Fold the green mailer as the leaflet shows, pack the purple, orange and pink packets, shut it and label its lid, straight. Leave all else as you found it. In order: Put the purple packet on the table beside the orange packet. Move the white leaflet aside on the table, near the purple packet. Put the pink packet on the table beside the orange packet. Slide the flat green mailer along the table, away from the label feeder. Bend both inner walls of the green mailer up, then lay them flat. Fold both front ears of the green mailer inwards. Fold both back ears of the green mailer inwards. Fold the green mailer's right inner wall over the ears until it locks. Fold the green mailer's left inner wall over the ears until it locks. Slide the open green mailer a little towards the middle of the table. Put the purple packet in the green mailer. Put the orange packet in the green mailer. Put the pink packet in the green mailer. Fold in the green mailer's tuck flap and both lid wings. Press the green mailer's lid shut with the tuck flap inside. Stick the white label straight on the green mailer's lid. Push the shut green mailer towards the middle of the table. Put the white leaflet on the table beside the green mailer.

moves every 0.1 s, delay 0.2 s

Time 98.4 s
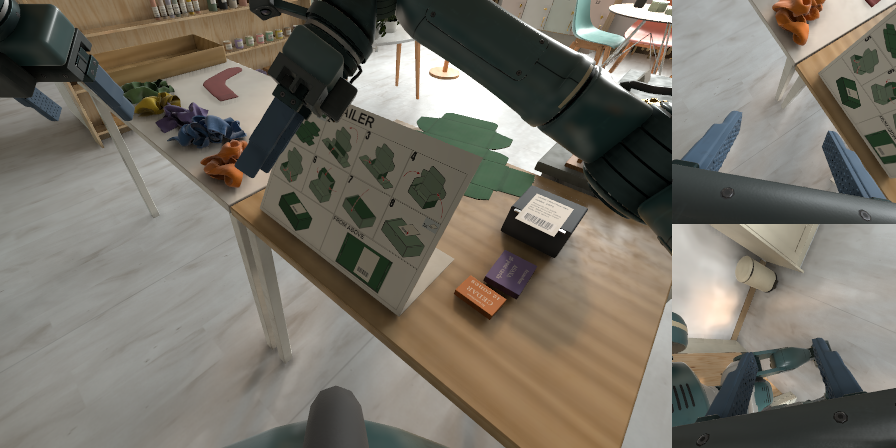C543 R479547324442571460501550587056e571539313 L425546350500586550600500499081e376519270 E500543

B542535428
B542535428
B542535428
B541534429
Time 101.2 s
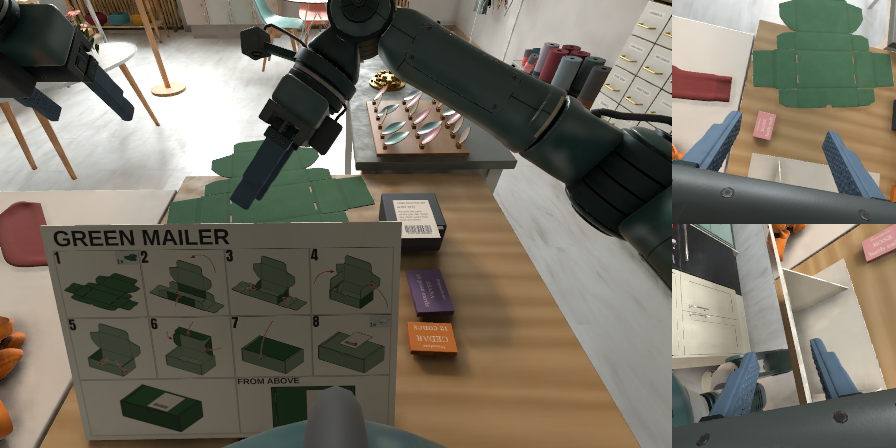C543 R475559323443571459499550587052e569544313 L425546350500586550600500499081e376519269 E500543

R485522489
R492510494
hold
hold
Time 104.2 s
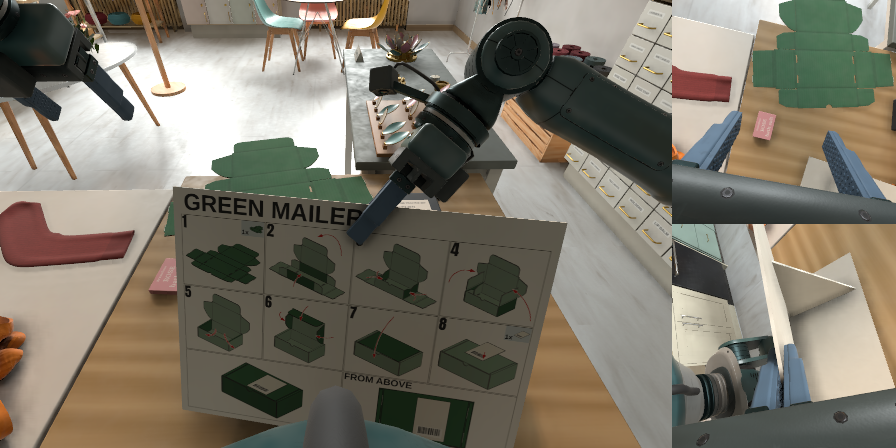C543 R508563316437571469514549586003e602551299 L425546350501586550600500499081e376519269 E500543

R545498495499512500500e538495459
R545498495500513500500
R545498495499513500500
R545498495499514500500
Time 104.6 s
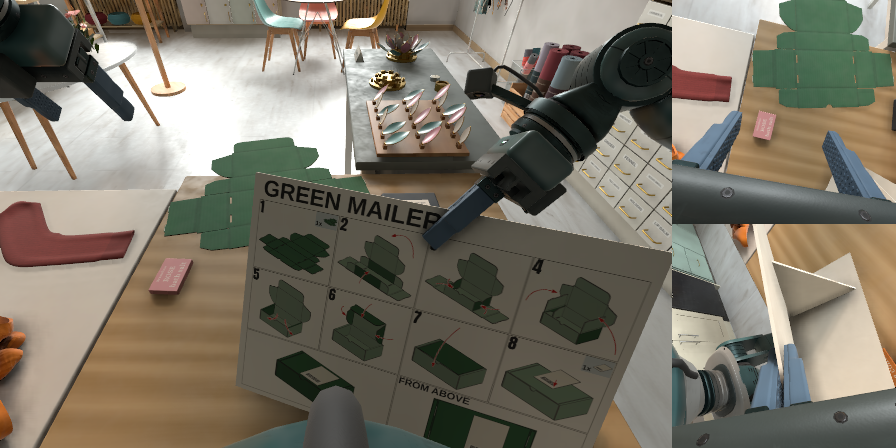C543 R528562313432571481528550582003e619549283 L425546350501586550600500499081e376519269 E500543

R545499495499515500500
R545499495500516499500
R546499496500518499500
R546498496499519500500 L500503500
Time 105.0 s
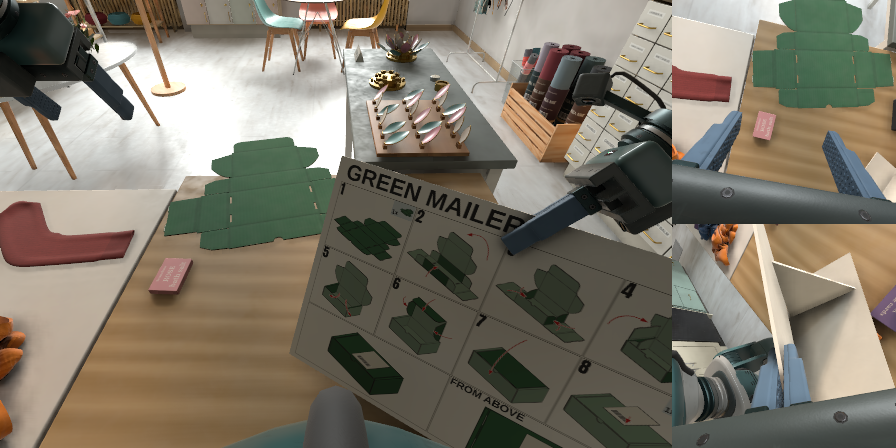C543 R548561311429571496546550573003e632545261 L425545350501586550600500499081e376519269 E500543

R546499497499520500500 L499516500
R545500498499521500500 L497530500
R543500499499521499500 L496537500
R541500501499521499500e493485461 L496537499500501500500
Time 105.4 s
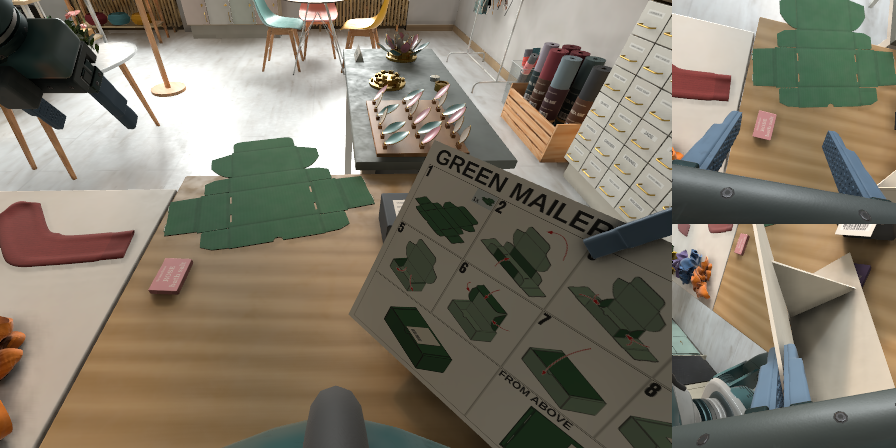C543 R569561310431571518566550556003e636534235 L425550350500586550600500499081e376520269 E500543

R539501503500521500500e492489468 L497537500
R537500506500521500500 L497537500
R534501510499521500500 L497538499
R530503515499521500500 L497537500500501500500
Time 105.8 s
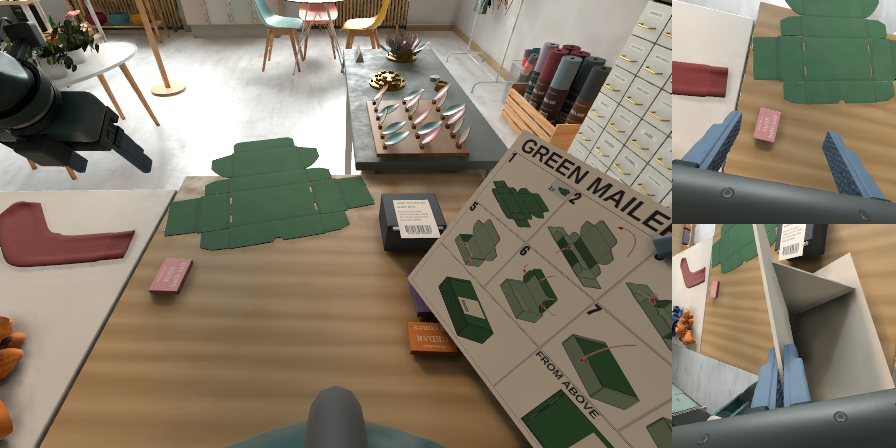C543 R587562311441571539581550532003e633527217 L424567350501586550600500498081e374526267 E500543

R523504526500519500500 L497537500
R516506536500515500500 L497537500e499507499
R505515535500508501500 L497537500e498506498
R498522528 L497536500500501500500e500507501
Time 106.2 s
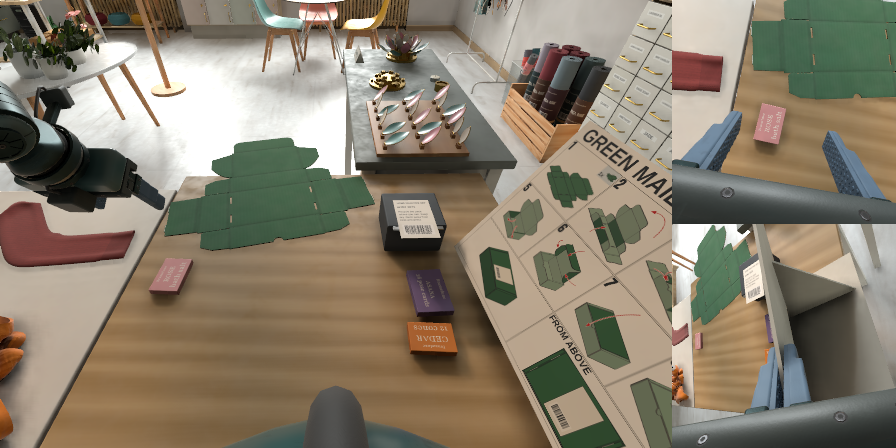C543 R599563320456572554587549506003e631524214 L422583349501586550600500497081e372532266 E500543

R496517516 L496536499
R498509505500500500500 L496536499
R499505499 L497537499
R499505498 L497537500
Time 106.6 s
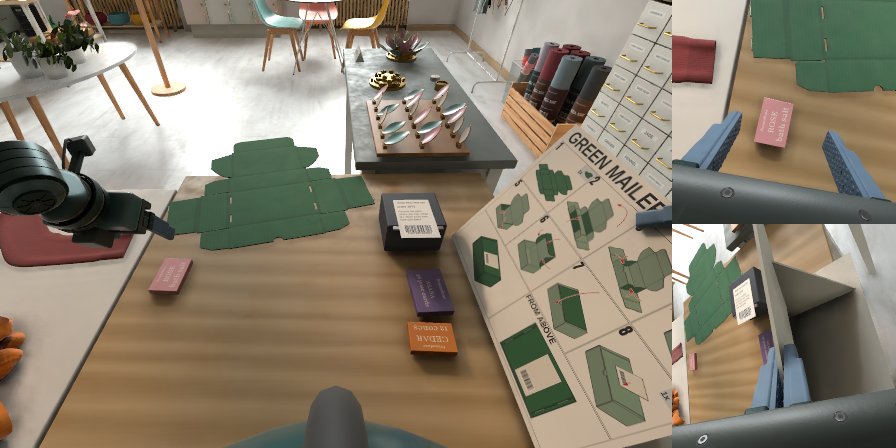C543 R599571330458571556587550501003e634528225 L421600349502587550600500496081e372535266 E500543

R500504499 L497537500500501500500
R500503500499500500537 L497535499
L498521499
hold
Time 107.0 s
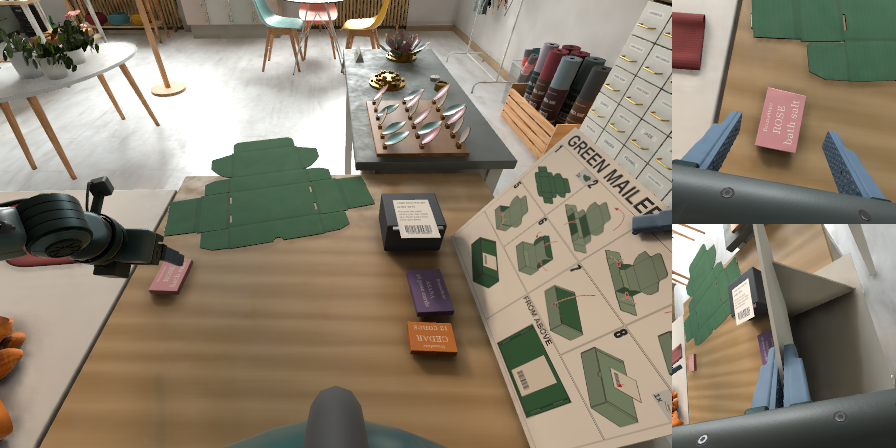C543 R599572330458571557587550502003e634528225 L420616349502587550600500495081e373540268 E500543

hold
hold
hold
R500498499500500500508
